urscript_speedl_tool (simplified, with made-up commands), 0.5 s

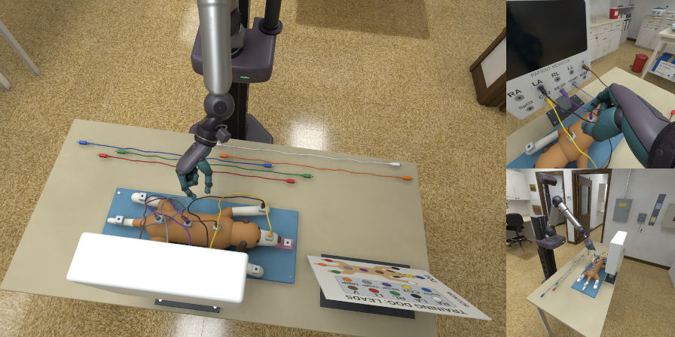R -99 800 315, 24 80 -55, -92 0 -40, 12, tips 15 28 124, 15 66 125, 6 43 74, -10 40 66, -21 39 60. Base. Camera 1079, 5 90 44, 100 -5 0

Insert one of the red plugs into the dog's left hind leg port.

speedl(in_tool([-0.036, -0.199, 0.020, 0.43, 0.01, -0.58]), a=5)
rq_move(224)
set_thumb([0.000, 0.000, 0.000])
set_index([0.000, 0.000, 0.000])
set_middle([0.000, 0.000, 0.000])
set_ring([0.000, 0.000, 0.000])
set_little([0.000, 0.000, 0.000])
set_base([0.000, 0.000, 0.000])
